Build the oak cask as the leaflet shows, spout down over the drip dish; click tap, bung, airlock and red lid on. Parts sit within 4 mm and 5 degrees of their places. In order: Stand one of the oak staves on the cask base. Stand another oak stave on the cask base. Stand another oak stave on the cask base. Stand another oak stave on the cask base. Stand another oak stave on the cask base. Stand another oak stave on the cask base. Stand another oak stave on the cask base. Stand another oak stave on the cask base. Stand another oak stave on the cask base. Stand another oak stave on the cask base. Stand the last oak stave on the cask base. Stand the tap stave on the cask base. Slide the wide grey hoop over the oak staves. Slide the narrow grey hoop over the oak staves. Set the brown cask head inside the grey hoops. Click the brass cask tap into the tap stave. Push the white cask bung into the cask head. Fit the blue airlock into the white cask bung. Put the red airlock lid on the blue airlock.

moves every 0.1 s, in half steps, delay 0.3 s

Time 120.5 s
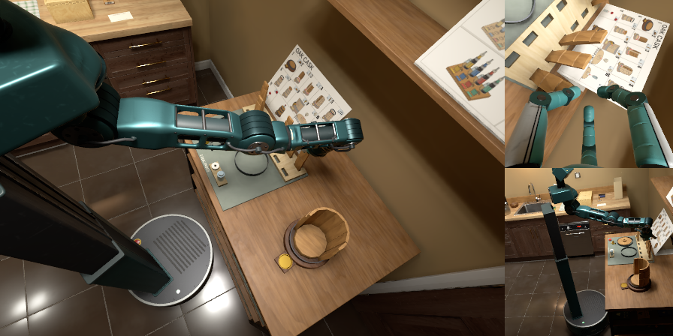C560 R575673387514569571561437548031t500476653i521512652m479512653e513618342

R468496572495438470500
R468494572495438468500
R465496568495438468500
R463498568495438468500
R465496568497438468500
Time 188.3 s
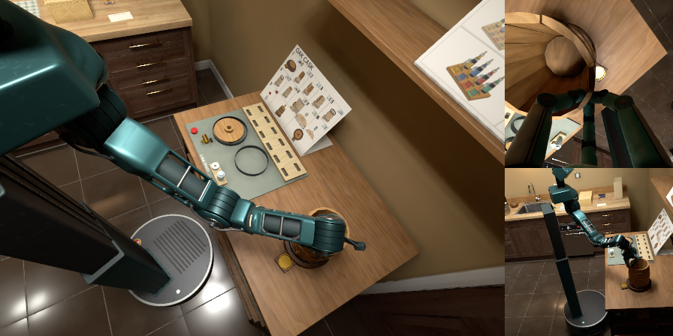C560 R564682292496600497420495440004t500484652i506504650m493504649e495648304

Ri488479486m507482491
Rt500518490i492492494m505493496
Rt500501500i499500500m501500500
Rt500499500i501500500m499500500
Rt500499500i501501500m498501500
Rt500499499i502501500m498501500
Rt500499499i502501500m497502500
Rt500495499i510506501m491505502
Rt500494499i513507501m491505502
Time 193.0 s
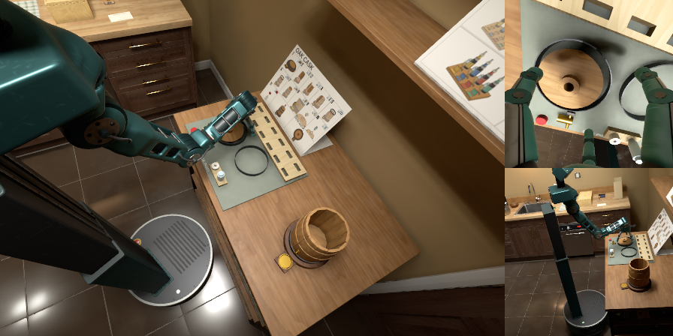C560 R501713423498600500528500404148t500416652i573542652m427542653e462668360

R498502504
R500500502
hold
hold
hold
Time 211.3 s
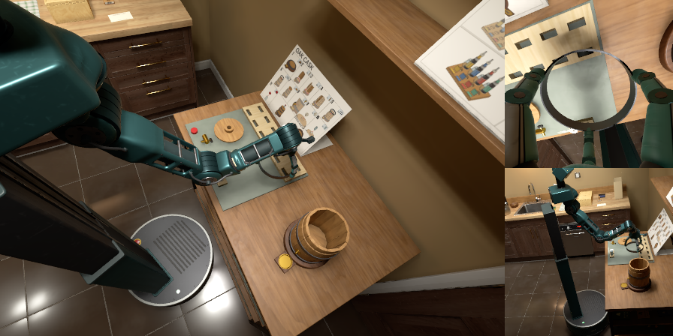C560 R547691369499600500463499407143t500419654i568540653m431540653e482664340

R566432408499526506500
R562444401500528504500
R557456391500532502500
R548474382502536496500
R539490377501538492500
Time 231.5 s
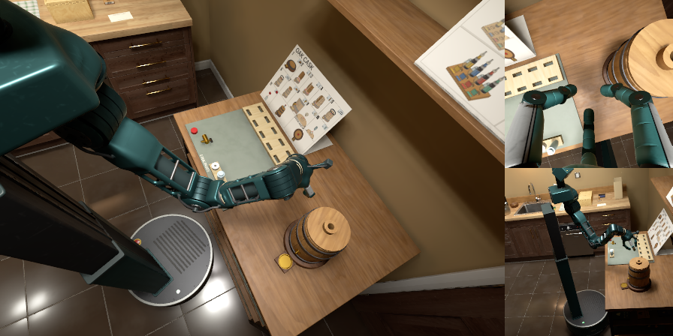C560 R554672336541590512473525407043t500470652i526515652m474515652e477668320

R417522586502462466500
R422520577503466470500
R433516566503470475500
R447512552504476481500
R462508538502482486500
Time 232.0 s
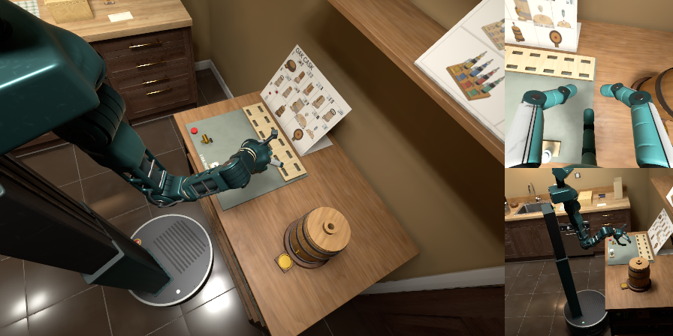C560 R530678363562571534523525406044t500470652i526515652m474515652e443680327

R478504520
R493502507
hold
hold
hold
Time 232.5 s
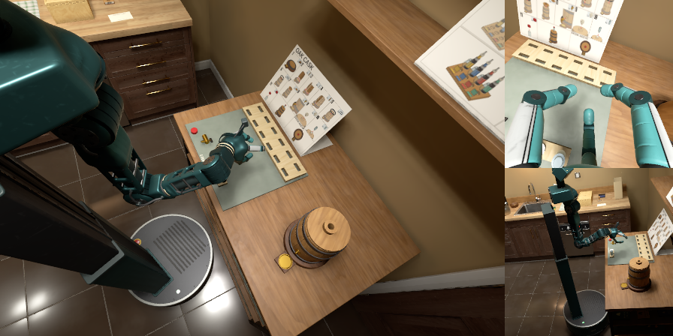C560 R520680373564562545541523412044t500470652i526515652m474515652e432681328

hold
B500500502
B500500510
B500500521
B500500533
B500500543
R498500502 B500500552
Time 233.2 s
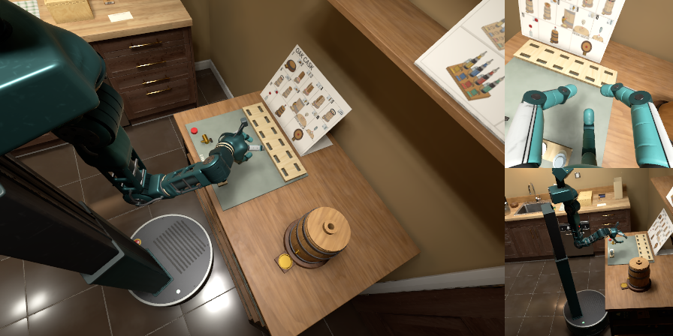C560 R519680374564562546541523412044t500470652i526515652m474515652e432681328

B500500561
R498500502500498500500 B500500568
B500500574
B500500578
B500500580
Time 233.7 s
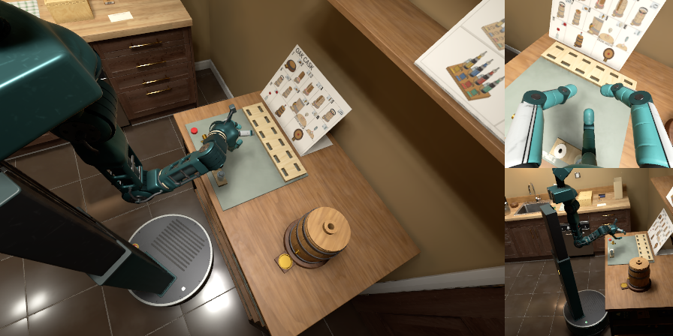C560 R508680390555562556555523420044t500470652i526515652m474515652e430681330

B500500582
B500500583
B500500581
B500500578
B500500573
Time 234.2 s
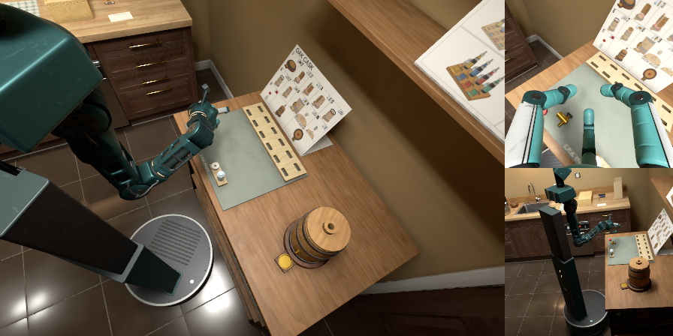C560 R483680412537562569576523439044t500470652i526515652m474515652e425681333

B500500567
B500500559
B500500549
B500500540
R502500500 B500500530
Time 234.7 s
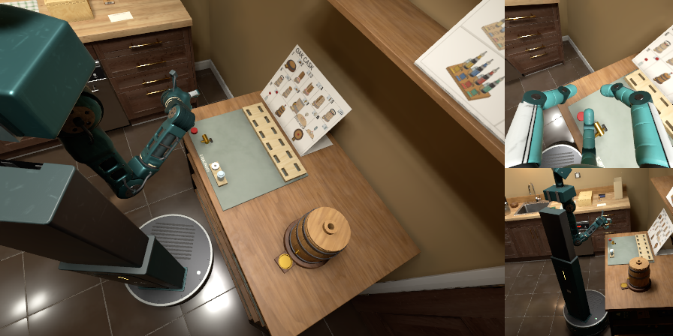C560 R453680426517562577590523462044t500470652i526515652m474515652e419681334

B500500519
R502500500
R502500500
hold
hold
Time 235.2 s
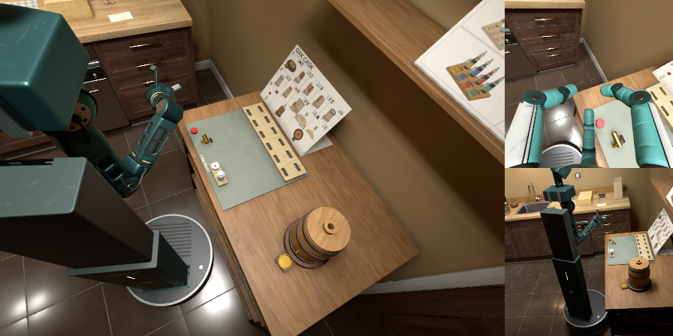C560 R438680430506562578594523474044t500470652i526515652m474515652e416681334

hold
hold
B497500497
B488500488
B476501475
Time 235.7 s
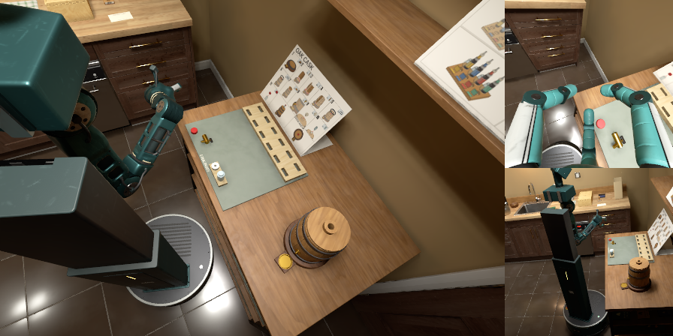C560 R438680430506562578594523475044t500470652i526515652m474515652e416681334

B463501461
R505494487 B452502451
B443503442
B437504435
B434504432
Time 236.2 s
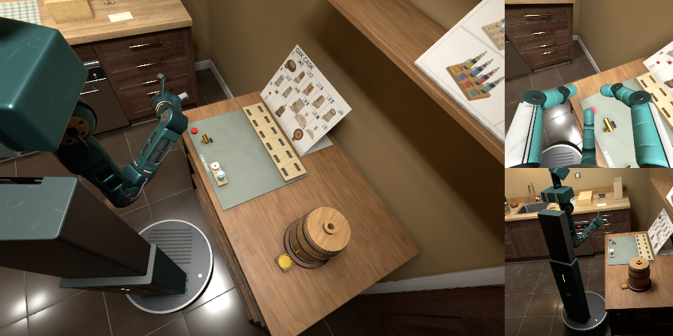C560 R448681417512562577592523467044t500470652i526515652m474515652e419681325

R498500500 B434504433
B437504435
B442503441
B450503449
B460502459
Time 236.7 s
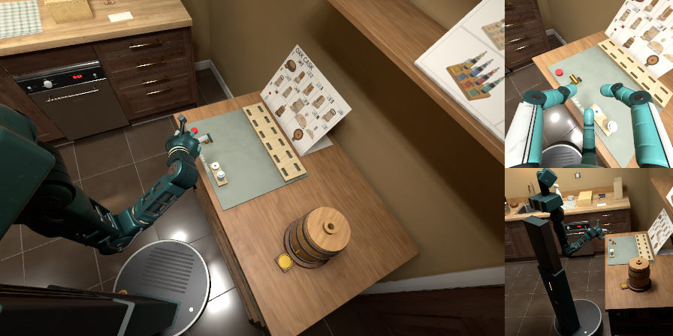C560 R474680368532562572580523444044t500470652i526515652m474515652e421681286

R499502506 B473501472
B486501487
R499504512
hold
hold
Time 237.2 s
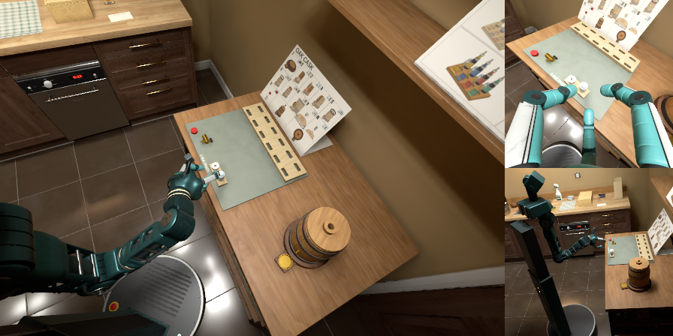C560 R481680341541561567572523435044t500470652i526515652m474515652e419681268

hold
hold
hold
hold
hold
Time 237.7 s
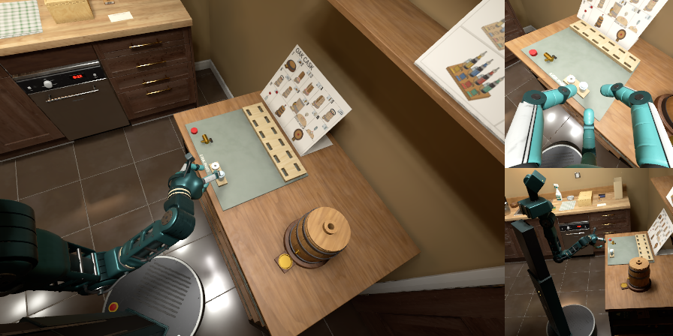C560 R482680342541562567572523434044t500470652i526515652m474515652e418681267

B501500499
B509500491
B523500477
B539499461
R507506509 B551497446
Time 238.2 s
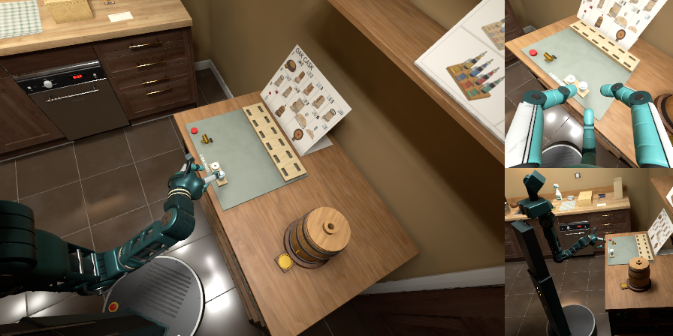C560 R482680342542562567572523434044t500470652i526515652m474515652e419681267

B558496439
B559496440
B557497444
B549497451
B537498462
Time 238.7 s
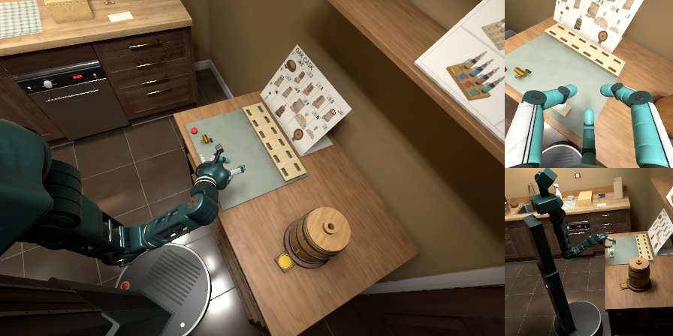C560 R509681353552562558559523423044t500470652i526515652m474515652e433681289

R496496496 B521499479
hold
hold
hold
hold
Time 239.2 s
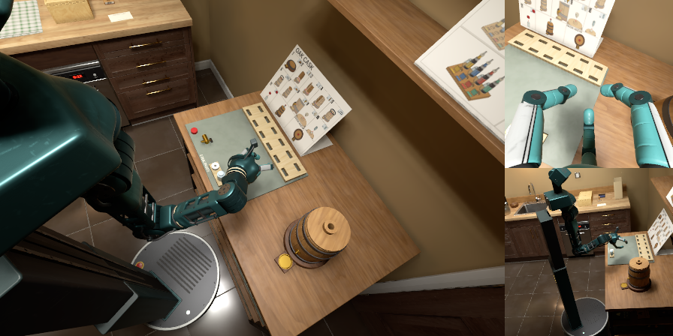C560 R527681356559562552550523416044t500470652i526515652m474515652e444681301

R502502504
hold
hold
hold
hold
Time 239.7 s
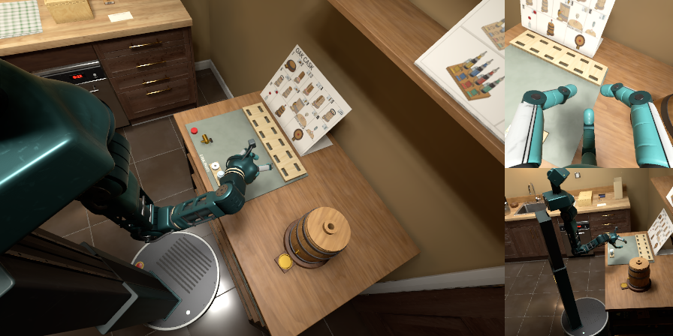C560 R526680355559562552550523417044t500470652i526515652m474515652e444681301

hold
hold
hold
hold
R486514522497488506500
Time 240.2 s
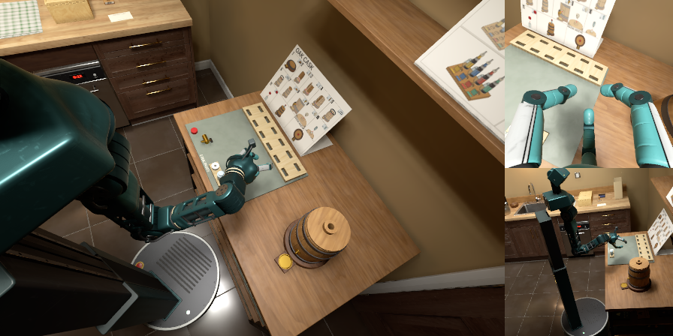C560 R526680355559562552550523417044t500470652i526515652m474515652e444681301

R473530543491474513500
R461546565488462519500
R454556577484456522500
R447560584481452524500
R443560587479450526500
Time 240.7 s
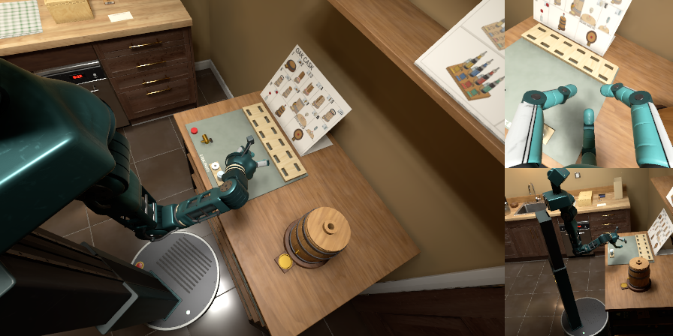C560 R520686364545569557561523424044t500470652i526515652m474515652e449681303

R441558585479450526500
R439556585477452527500
R435554586475454525500
R433552586472456523500
R430548582470456519500
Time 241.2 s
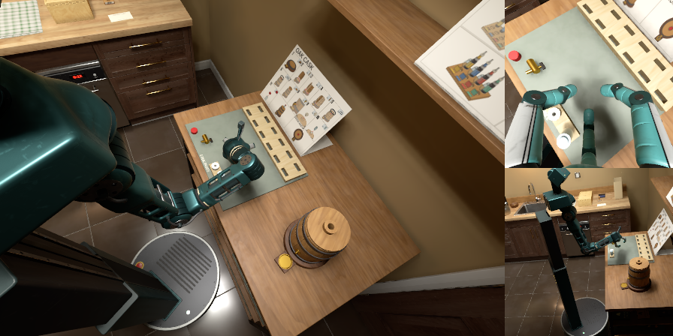C560 R504702386503585553583528451044t500470652i526515652m474515652e464677314

R428544578469458515500
R425536569469460511500
R428530556470462505500
R440518541478466500500
R454508525484474498500
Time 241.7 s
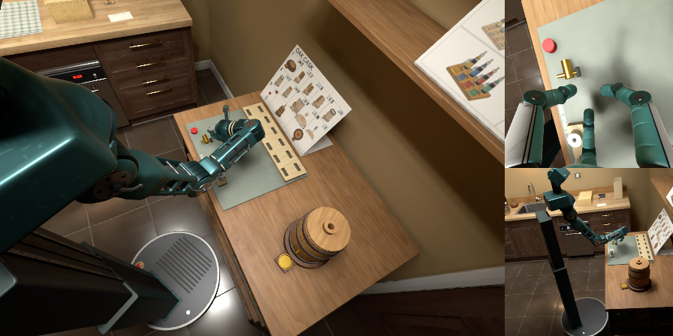C560 R487714404475593526591532475044t500470652i526515652m474515652e473669333

R473504513490484499500
R487502505496492498500
R494500503
R498500500500500500500
hold
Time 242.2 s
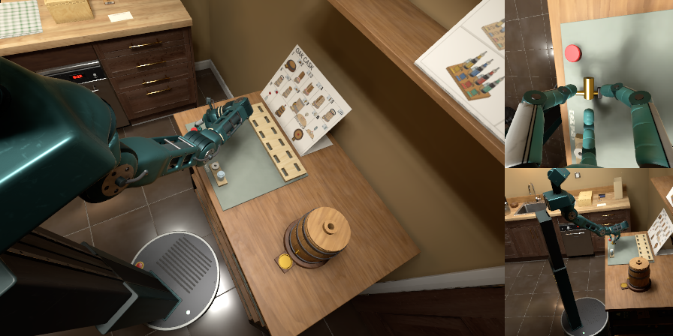C560 R474718412471596503595530492044t500470652i526515652m474515652e474656352

hold
hold
R500510500498498500500
R500520500
R496524500
R494524501
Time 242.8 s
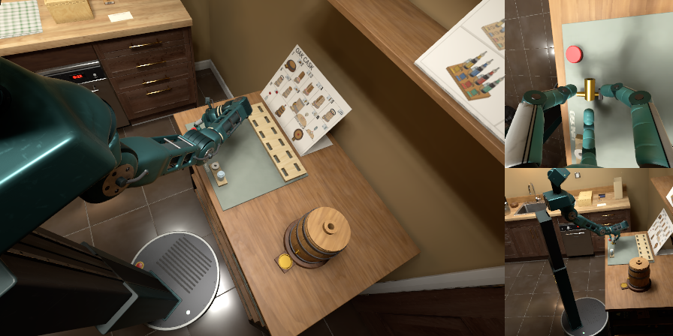C560 R474718412471596503595529493044t500470652i526515652m474515652e474655353

R494522501
R494516501
R496512500
R498508500
hold
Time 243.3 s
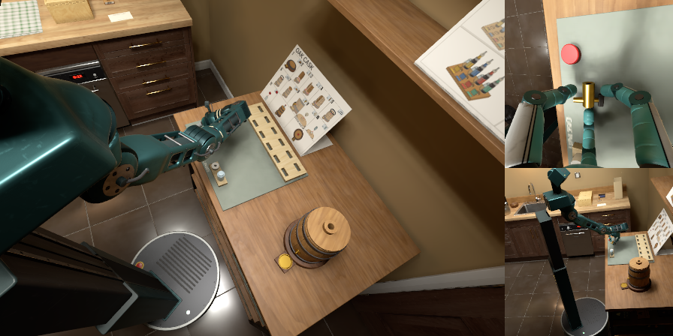C560 R473724412471596502595529493044t500470652i526515652m474515652e475654355

hold
Rt500503500i498499500m501499500
Rt500505500i496498500m503498500
Rt500505500
Rt500505500i496498500m503498500
Rt500505500i497498501m503498501
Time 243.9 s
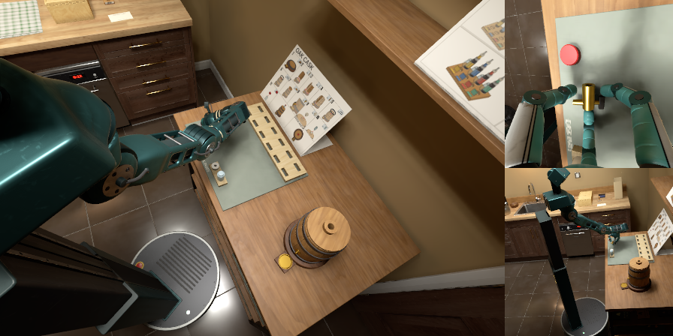C560 R473725412471596502595529493042t500471652i525514652m474515652e475653356

Rt500505500i497498501
Rt500505500i496498500m499501500
Rt500505500i499500500m499501500
Rt500501500i499499499m501500500
Rt500510495i486492493m515491494
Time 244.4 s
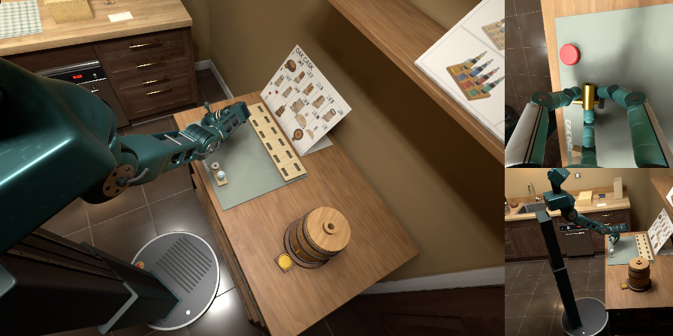C560 R473725412471596502595529493030t500479652i520512653m478513653e475653356

Rt500520489i473484483m528484484
Rt500523486i470483479m531482480
Rt500517491i476486485m525486485
hold
hold
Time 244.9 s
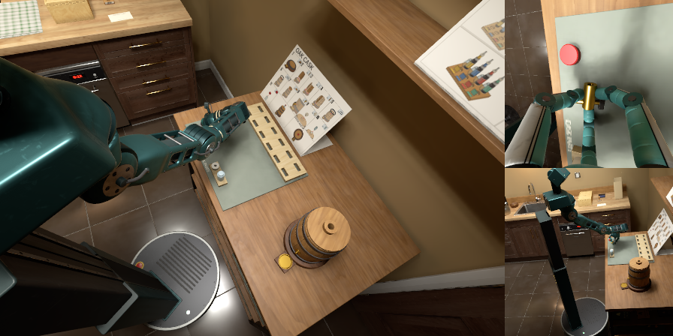C560 R472725412471596502595529493023t500484651i517510651m480512652e475653356

R502482500
R506464499
R512456497500504500500
R519460492500512498500
R538472476501528494500t500519489i473485482m528484482
R556486456501540488500t500521487i470484479m531483479
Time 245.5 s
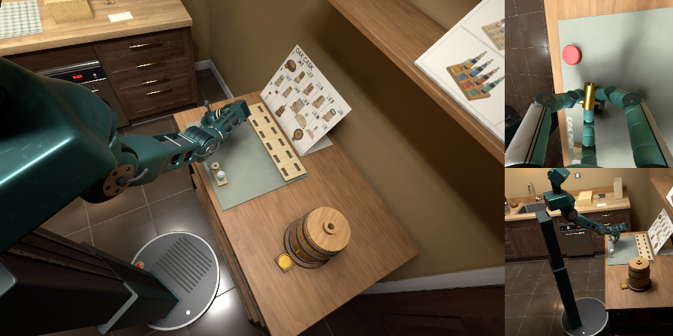C560 R473722412471596502595529493022t500484651i516509651m480511651e474655354

R569498430498546482500t500524485i467482475m534481475
R575504413497544476500i467482476m534481476
R574508403495542472500t500523486i467482476m533481476
R570508400493542471500i467482476
R567508396491542469500i467483476
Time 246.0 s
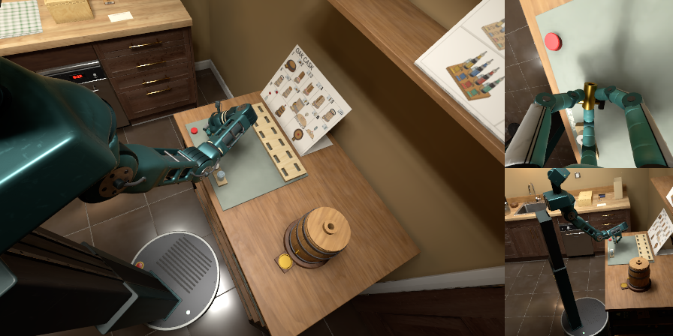C560 R487716401483598509591519464021t500485650i516509651m481511651e471669335

R565508394488540467500i467483476
R559508393486538467500i467483476
R557508391484538466500i467483476
R552506390480538466500i467483476
R550504390476536464500i467483476m534482476
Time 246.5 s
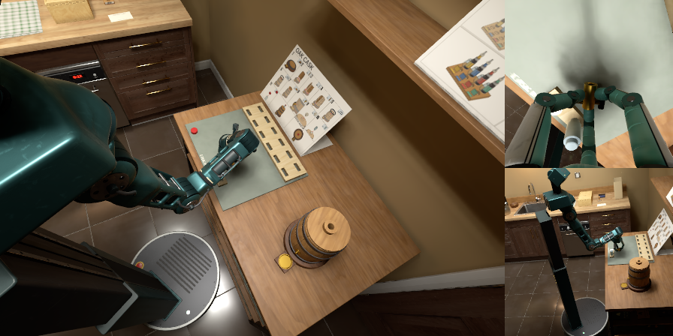C560 R505718374513599504574493433021t500485650i516509651m481511651e462677317

R548504388472534463500i467483476m534482476
R548502388470530463500i467483476m534482476
R548500386468528463500i467483476m534482476
R546498386466526461500i467483476m534482476
R544498387463522460500i467483475m534482475
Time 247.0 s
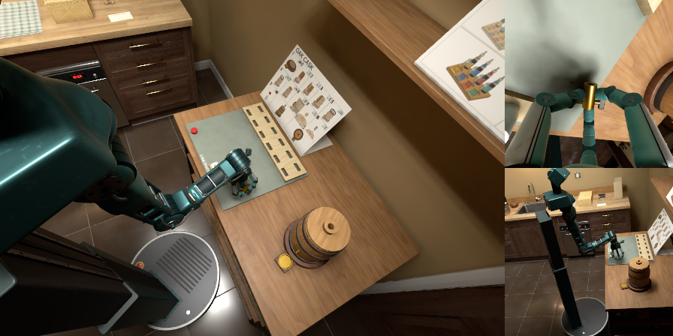C560 R518719347537591480545464418021t500485650i516509651m481511651e453680308

R542496385459516460500i467483475m534482475
R542494385457512458500i467483475m534482475
R542494387455510459500i467483475m534482475
R544492389453504459500i467483475m534482475
R547490392451500461500i467484475m534482475
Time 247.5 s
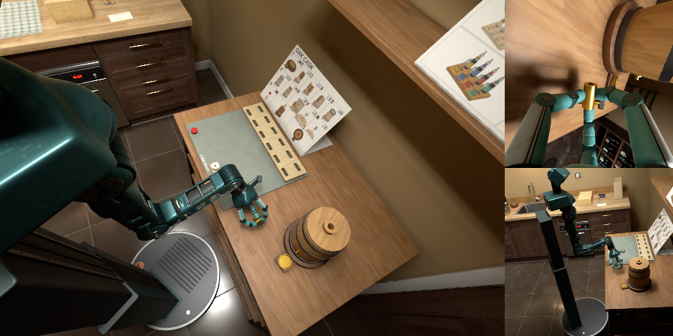C560 R531717313557560444506429430021t500485650i516509651m481511651e442681301

R549490410456496467500i467484475m534482475
R549492434463494474500i467484475m534482475
R549494469474494483500i467484475m534482475
R544498495485496492500i467484475m534482475
R536498512494498497500i467484475m534482475
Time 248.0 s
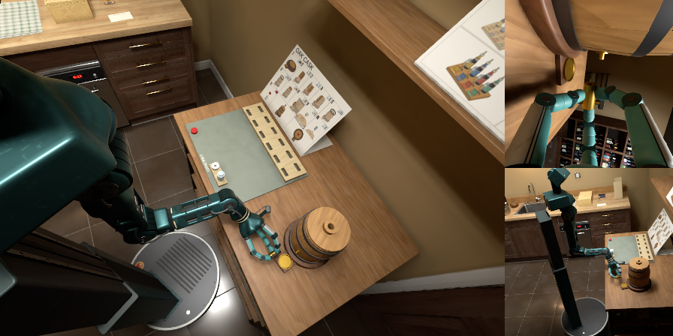C560 R542714288567517428479411459021t500485650i516509651m481511651e438681299

R526500517t500518490i472487482m529485482
R516500514t500515492i475489485m525487485
R509500507i475489485m525487485
Ri475489485m525487485
Ri475489485m526487485
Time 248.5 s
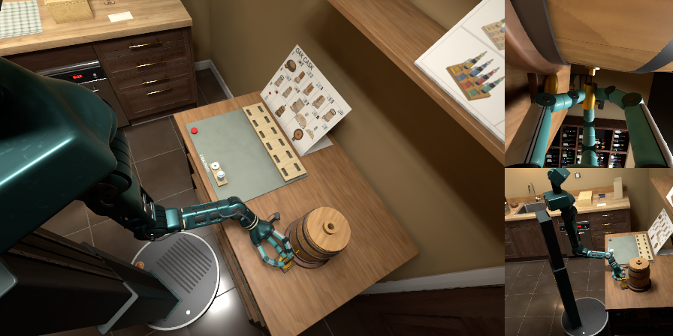C560 R552713286569502428472409470021t500485651i516509651m481511651e446681302

Ri475489485m526487485
Ri475490485m526487485
Ri475490485m526487485
Ri474490485m526487485
Ri474490485m526487485
Ri474490485m526488485
R502500500i474490485m526488485
R504500502498498500500i474490484m526488484
R506500501496498498500i474490484m526488484
R506500501i474490485m526488485
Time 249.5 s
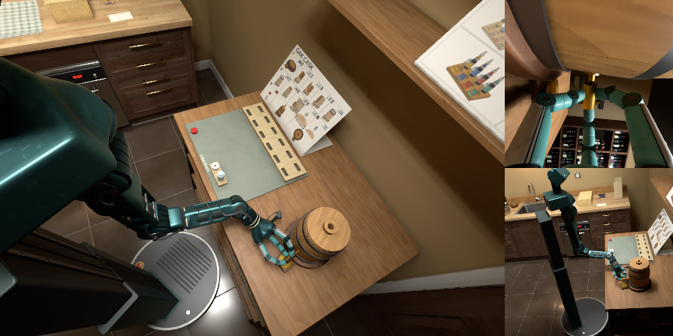C560 R553713286569502428472409470021t500484651i516509651m481511651e447681302

R506498503i474490485m526488485
R507498505i474490484m526488484
R505500506i474490484m526488484
Rt500515492i474490484m526488484
Ri474490484m526488484
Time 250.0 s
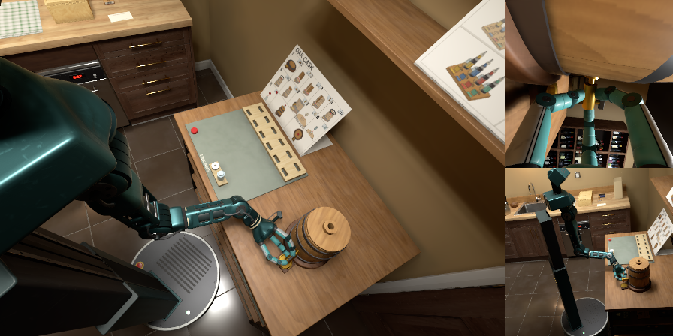C560 R555712287570500429471409471021t500484651i516509651m481511651e448681303

R500500500i474490484m526488484
Ri474490484m526488484
R502500500i474490484m526488484
R504500504i474490484m526488484
R507498507i474490484m526488484
R509498507i474490484m526488484
R509498505i474490484m526488484
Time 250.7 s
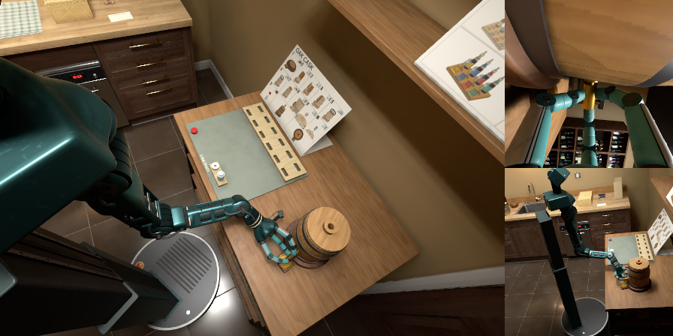C560 R555712287570501429472409471021t500484651i516509651m481511651e449681303

Rt500514493i474490484m527488484
Rt500517491i471489481m530486481
R500500500t499520489i468487478m533484478
R496500496t499522486i466485474m535482474
R496500496t499522487i466485475m535482475
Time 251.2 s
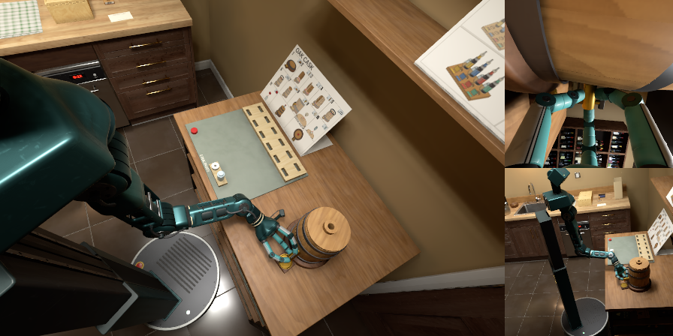C560 R556712288570501429472409471021t500484651i516509651m481511651e450681304

Rt499520489i468487478m533484478
Rt499514493i474491484m526488484
Rt499515492i472490483m528487483
Rt500513494i478490487m523489487
R500500500t500505498i492497497m508496497
R502500502t500499500i501500500m499500500
hold
